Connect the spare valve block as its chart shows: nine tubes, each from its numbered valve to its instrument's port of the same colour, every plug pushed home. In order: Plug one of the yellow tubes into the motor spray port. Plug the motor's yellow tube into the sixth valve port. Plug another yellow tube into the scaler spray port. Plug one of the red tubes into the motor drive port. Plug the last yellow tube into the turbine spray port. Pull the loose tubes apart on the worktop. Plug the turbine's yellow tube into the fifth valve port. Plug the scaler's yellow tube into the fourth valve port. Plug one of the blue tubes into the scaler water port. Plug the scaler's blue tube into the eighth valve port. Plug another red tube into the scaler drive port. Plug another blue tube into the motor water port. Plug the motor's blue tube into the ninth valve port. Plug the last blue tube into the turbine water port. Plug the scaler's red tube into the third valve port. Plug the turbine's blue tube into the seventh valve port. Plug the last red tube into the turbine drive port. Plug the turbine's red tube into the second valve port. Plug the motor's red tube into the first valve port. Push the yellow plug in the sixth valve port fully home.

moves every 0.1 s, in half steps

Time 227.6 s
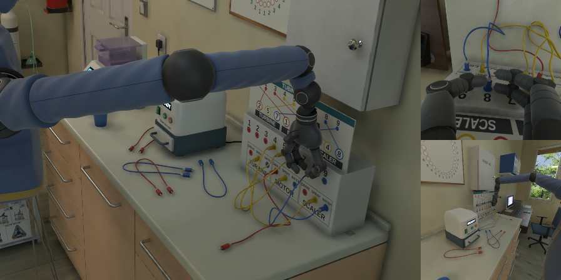C525 R581704631510599506444500583013t500481659i515517660m485517660e490604556

R443468503498516501500
R423476513496526501500e486482485
R405486526494538502500e483464498
R392498536493546504500e489470507
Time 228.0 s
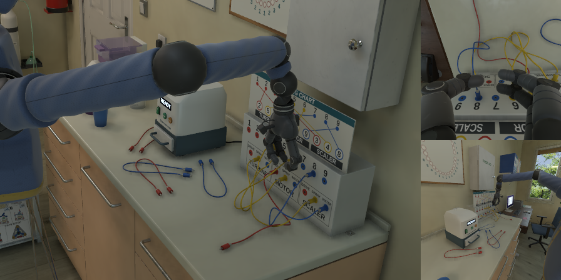C525 R563700635511599501464503593024t500476659i515522660m485522660e486598551

R387510541493548504500e496474516
R387522541493550504500e499472525
R387528541493552506500e506484529
R387534541496552507500e508484537
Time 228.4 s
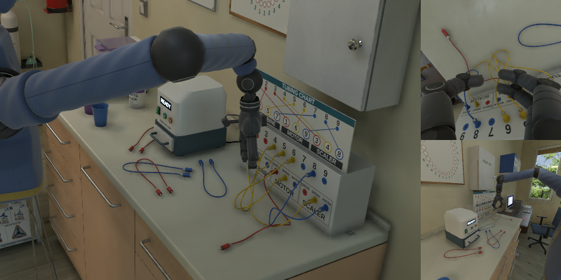C525 R539705643508599493502507600025t500475659i515523660m485522660e485592555

R389542541496552507500e510484543
R391544542496550507500e517502541
R393546542496550507500e525524532
R393550540496550509500e527532530
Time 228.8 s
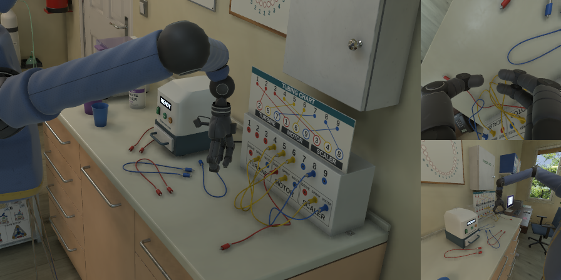C525 R516716652501599488539511592025t500475659i515523660m485522660e487591564

R393552540498548509500e528538527
R395552541498548509500e528540526
R398552538498548509500
R410550535500542508500
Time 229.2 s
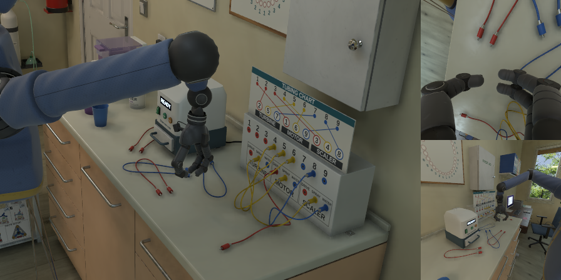C525 R494727660492599487568515572025t500475659i515523660m485522660e493598571

R427548528502532506500
R448544521502524506500
R468538513501514504500e514532506
R484526509501506502500
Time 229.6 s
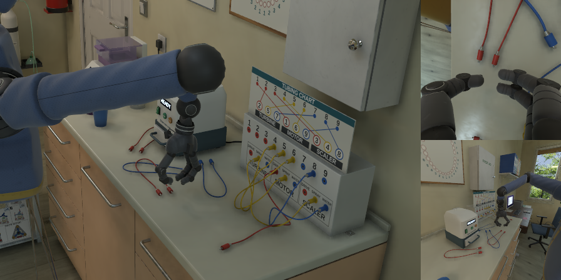C525 R484737663487599489578517561025t500475659i515523660m485522660e497606574

R493514504501502502500
R496508501
hold
hold
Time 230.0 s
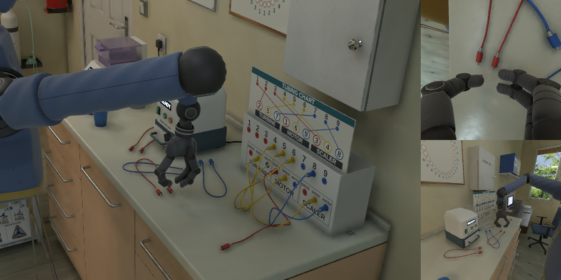C525 R484739663487599489578517560025t500475659i515523660m485522660e498608574

hold
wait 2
R494500508t500503500i500499500m500499500
R488502518t500506498i500496499m500496499
R479508531t500503499i500499499m500499499
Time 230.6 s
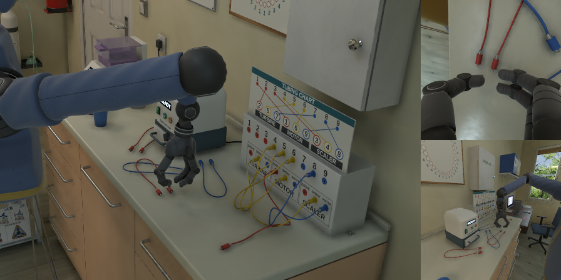C525 R483739665486599489578517560021t500478658i515522660m485521660e498608576

R474512540500498500500t500505497i500496498m500496498
R475514538t500499500i500499500m500499500e511510539
R481518530500498500500t500502499i500497499m500497499e509510533
R488520518t500497502i500502501m500501501
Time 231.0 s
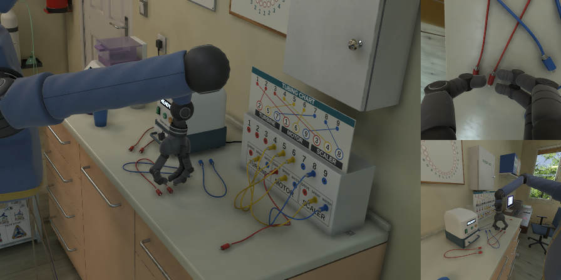C525 R478743673486598489577518561016t500480657i515519659m485519659e501610586

R494520508t500501500i500499500m500499500
R497516503t500499501i500501501m500501501
R496512501t500499501i500500501
R496506501t500499501
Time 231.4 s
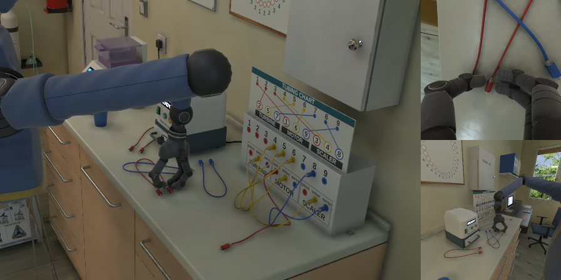C525 R478747674486598489577518561017t500480658i515519660m485519659e502613587

R496502501
hold
Rt500505500i500495500m500496500
hold
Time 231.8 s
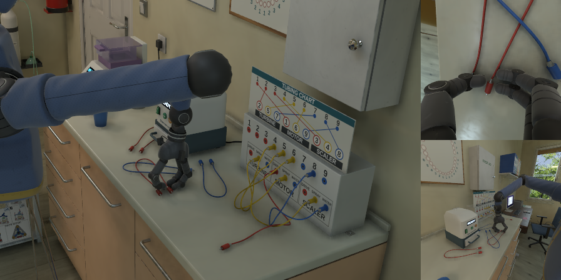C525 R478748674486598489577517562016t500480658i515519660m485519660e502614587

Ri500495500m500496500
Rt500503500i500495500m500496500
Rt500503500i500495500m500496500
Rt500503500i500495500m500496500
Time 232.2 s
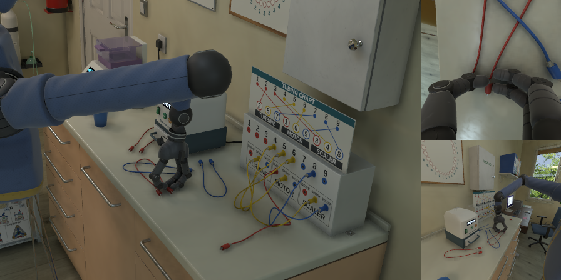C525 R478748674486598489577517562005t500485658i515512660m485513660e502614587

Rt500504500i500495500m500496500
Rt500499500i500495500m500501500
Ri500494499m500501500
Ri500494499
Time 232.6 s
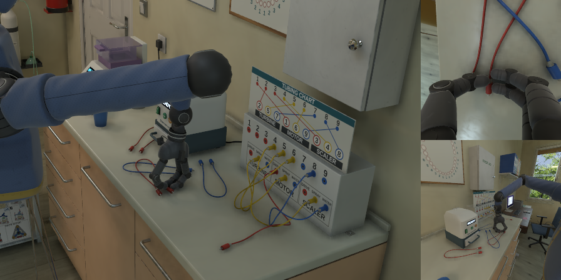C525 R478748674486598489577517562003t500485659i515508661m485513660e502614587

Rt500503498i500498498m500498499
Rt500505498i500499498m500497499
hold
hold
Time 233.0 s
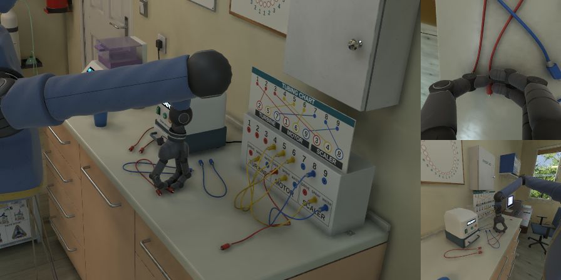C525 R478748674486598489577517562001t500486658i515507660m485513660e502614587

Rt500504498i500498499m500496499
Ri500497499
R498500501t500505497i500497498m500495498
Rt500506497i500496498
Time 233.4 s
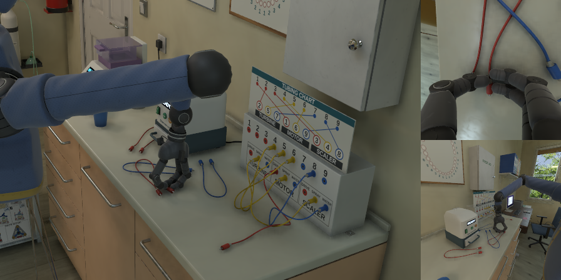C525 R478748674486598489577517562000t500486659i515506660m485512660e502614587

hold
Rt500507497i500496498m500494498
Rt500507496i500496498m500494497
Rt500508496
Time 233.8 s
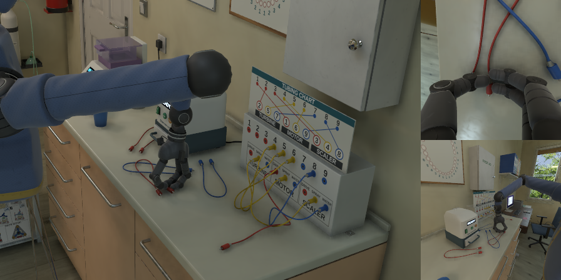C525 R478748673486598489577517562000t500487659i515505659m485512660e502614587

Ri500495497m500493497
hold
R498494501t500509495i500494497m500492497
R498488501
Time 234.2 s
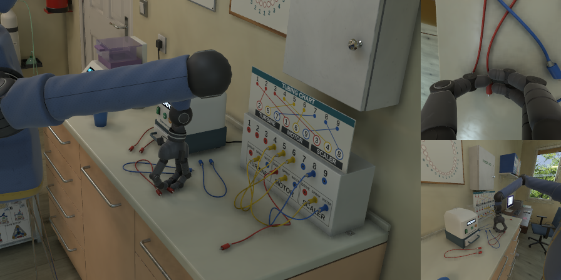C525 R478748673486598489577517561000t500487659i515505659m485512660e502614587

R496472501t500510494m500491496
R496454501t500511493i500493496m500490495
R499436498e485460481
R503426495500496500500e480450479
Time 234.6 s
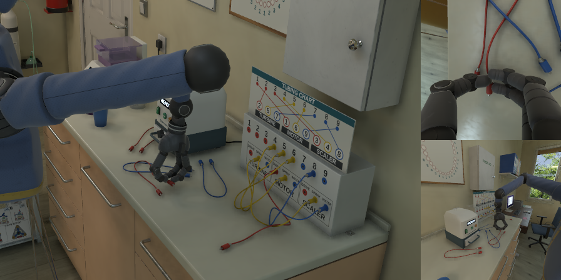C525 R478739673487599489577517561000t500487659i515504659m485513660e500608584

R510430483500490500500t500512492i500493495m500489494e479456468
R520442468499484498500e478466458
R534462449501474498500e477476446
R545480436501468498500t500514492i500492495m500487494e477484440
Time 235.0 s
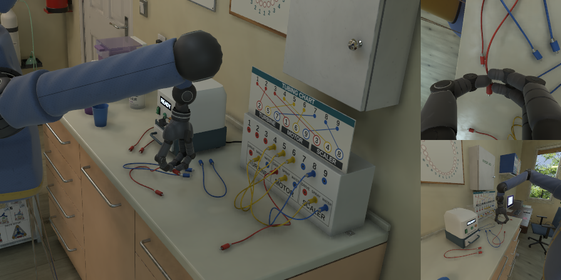C525 R483727666489599489569515571000t500487659i515504659m485513660e495599575

R550490426501464496500
R552494424503462495500t500514490i500491494
R553496421503460495500t500515490i500490494m500485493e473504423
R553496421503460495500e469502425
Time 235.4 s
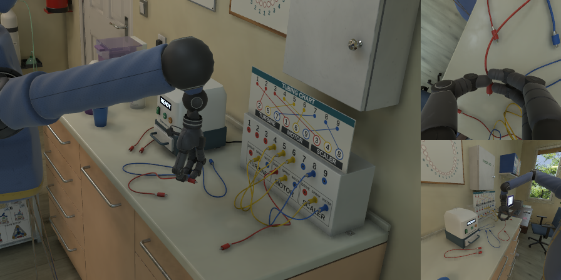C525 R495725649495599489546512588000t500488660i515503659m485513661e489598559

R551496422503460495500
R553496421503460495500
R555494427503460495500e466512428
R560488432503460495500
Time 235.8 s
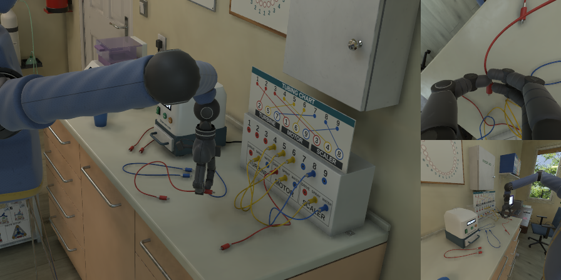C525 R508725632500600492517508598000t500488660i515503659m485512661e482600541

R564478447503460495500
R571474464503460497500
R580470480503460497500e490498486
R587470491503460497500e499492502
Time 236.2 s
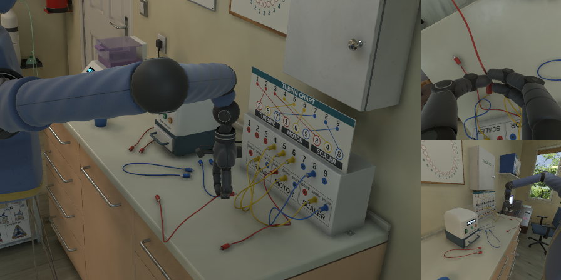C525 R525720622503600496487504599000t500488660i515502659m485512661e477601533

R589476500503462497500e508494514
R593486506503464497500e518502526
R590500511504468499500e524506533
R587510514504470499500e527508538
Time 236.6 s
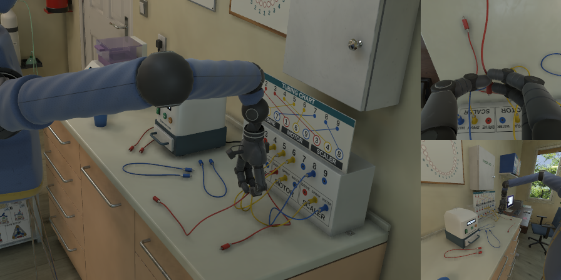C525 R545718623504600500460501592000t500488660i515502659m485512661e480600539

R581514517503476497500e531520539
R569516518501482498500e536542532
R555516520501488498500
R545514521501494498500
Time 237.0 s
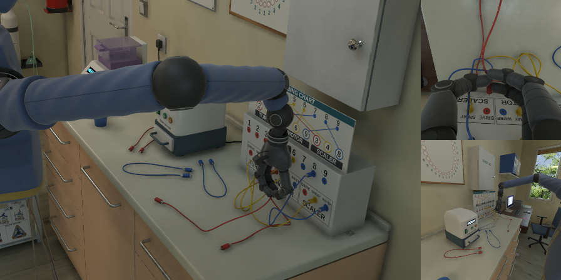C525 R561722626503600503447499585000t500488660i515502659m485512661e487605547

R535510522
R531510521
R529512521
R529510521
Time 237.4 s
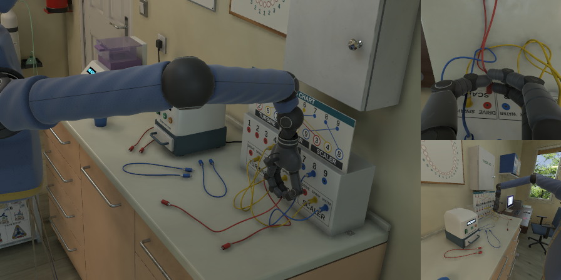C525 R569725631504600503446499584000t500488660i515502659m485512661e491608554

R526508518
R521506515
R513502511
R508500508499500498500
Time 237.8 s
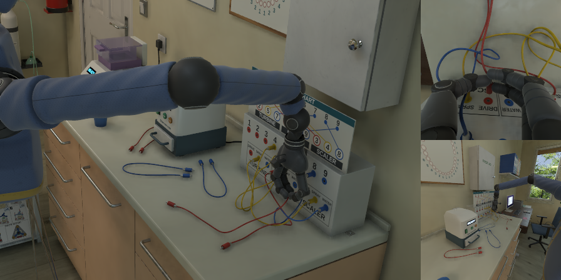C525 R574727634504600503446500584000t500488660i515502659m485512661e493609559

hold
hold
hold
hold
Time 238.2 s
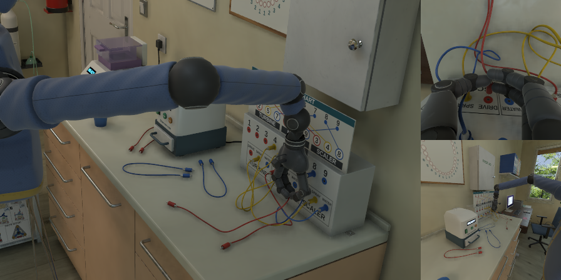C525 R575727634505600503446500584000t500488660i515502659m485512661e494609559

hold
R501498504500502500500
R506500507500504500500
R508500508499504502500
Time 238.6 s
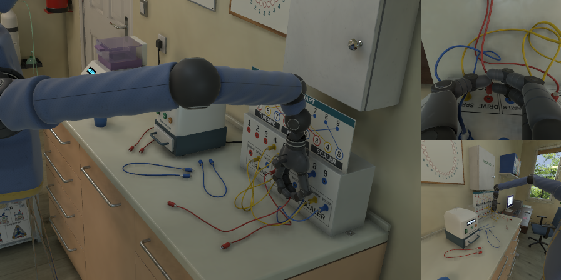C525 R576728635505600503447500585000t500488660i515502659m485512661e494610560

R508498508499504502500
R508498508
R506496507e507502519
R506496507
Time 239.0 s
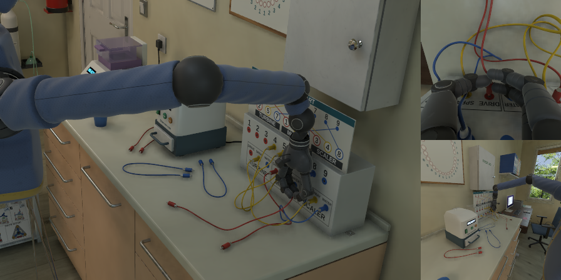C525 R578728636504600503449500586000t500488660i515502659m485512661e495610564

R504496507
R503496503
hold
hold
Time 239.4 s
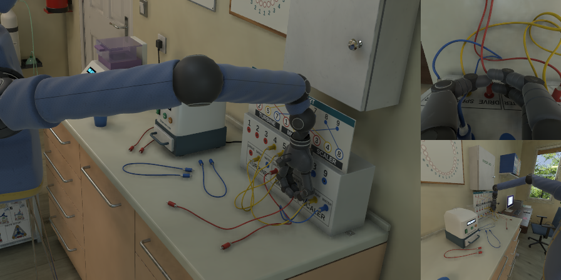C525 R579728637504600503449500586000t500488660i515502659m485512661e496610565

hold
hold
hold
R501494504
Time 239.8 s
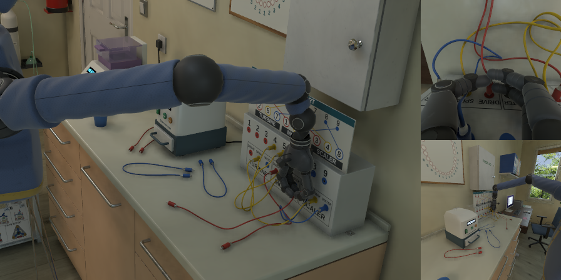C525 R579728637504600503449500586000t500488660i515502659m485512661e496610565

R502494506499500498500
R504494507
R508494506
R511494509
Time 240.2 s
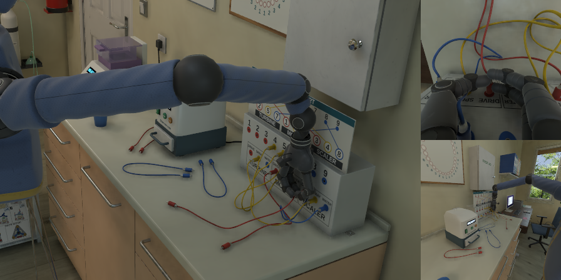C525 R579728637505600503449500586000t500488660i515502659m485512661e496610565

R511494509
R510494508
hold
hold
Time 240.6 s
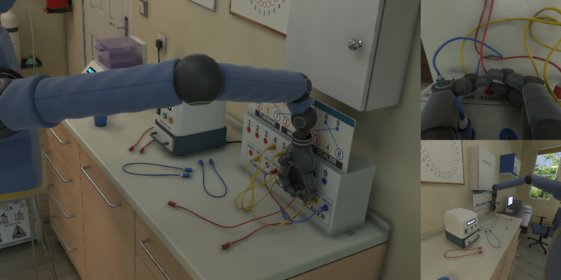C525 R580728638504600502449500586000t500488660i515502659m485513661e496610567

hold
hold
R499498502
hold
hold
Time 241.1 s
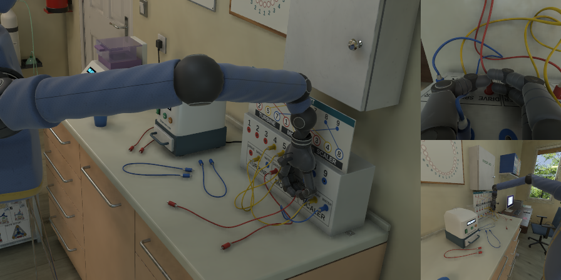C525 R580728638505600503449500586000t500488660i515502659m485512661e496610566

hold
R496496501
hold
hold
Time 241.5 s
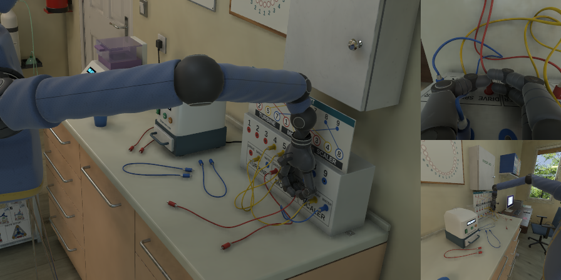C525 R580728638505600503449500586000t500488660i515502659m485512661e496610566

hold
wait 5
R499496502
R504496505t500508494i500499497m500492495
R506496507t500499498i500509500m500500498
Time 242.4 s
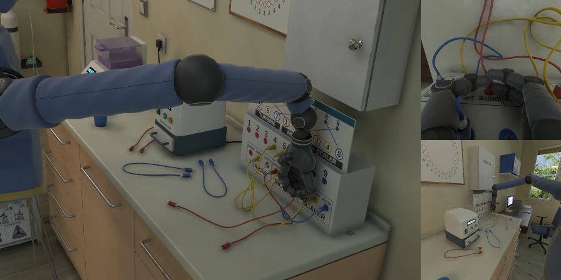C525 R580728638505600502449500586000t500488660i515503659m485513661e496610566

R506496507t500494499i500514501m500504499
Rt500493500i500514501m500504499
Rt500493500i500509501m500504500
Ri500503500m500502500
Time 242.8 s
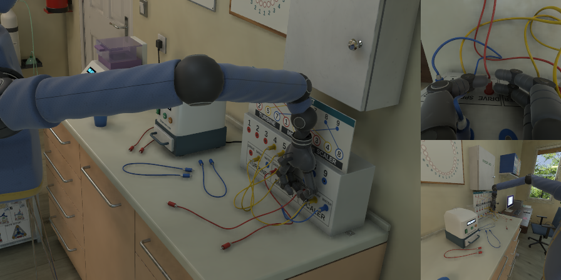C525 R580728638504600502449500586011t500483658i515517660m485517660e496610567

Rt500495501
Rt500496501
R501496504500498500500
R494498500
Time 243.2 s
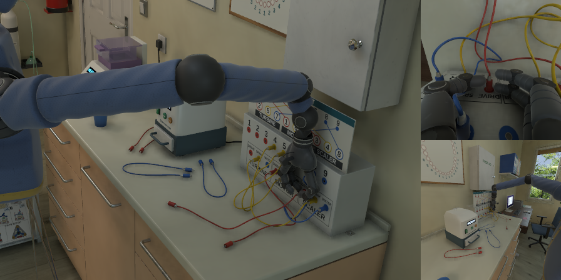C525 R581728639505600502448500586015t500479658i515517660m485517660e497610567

R491496498
R491494496t500500501
R491492496t500501501
R486488495t500502500
